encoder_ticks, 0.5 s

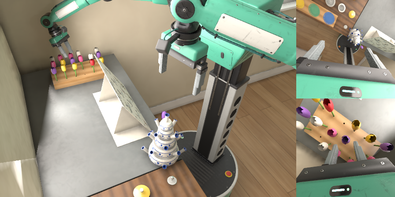R joints 66 73 -102 43 125 -83 -155, 416 -758 971, -17 38 -91, 90 43 1, 42. L joints 116 40 -89 100 -67 103 -117, 542 177 1419, 1 -1 -100, 0 -100 1, 110. Torso joints 833. Base. Camera 979 517 1862, -50 -52 -69, -73 68 2
2793,2881,891,2532,3472,1103,284,42,3371,2503,1034,3187,1287,3220,716,110,833,0,0,2048

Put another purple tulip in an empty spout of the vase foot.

2787,2865,893,2498,3473,1099,268,42,3371,2503,1034,3186,1287,3220,716,110,833,0,0,2048
